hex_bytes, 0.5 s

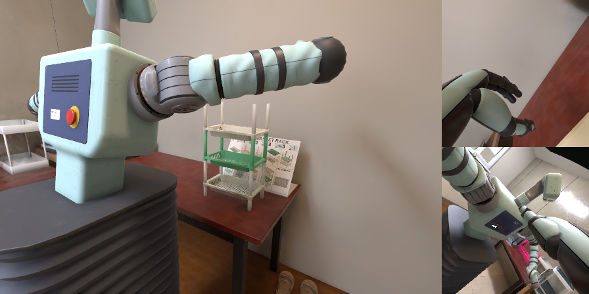R 111 -30 705, -47 87 -13, -84 -49 -22, 24, tips 47 87 63, 22 118 84, 4 129 85. L -456 308 1188, 7 85 52, -52 48 -71, 39, tips 13 -14 105, 20 -65 106, 5 -65 106. Base. Camera 1109, 0 24 97, 100 -2 0

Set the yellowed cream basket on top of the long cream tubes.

801806800800800800B398008008008008008008008008007A0CCD9E6757A6F7AC83F800800800800800800800800800800800800
